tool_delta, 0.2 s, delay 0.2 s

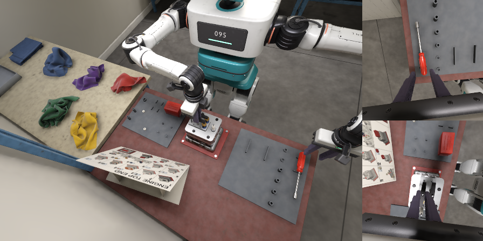R -26 642 347, 0 100 0, 47 0 88, 13. L 444 744 194, 0 100 0, -90 0 43, 44. Base. Camera 866, -13 88 47, 99 15 0

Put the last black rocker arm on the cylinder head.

R500500509500500500487 B500500500
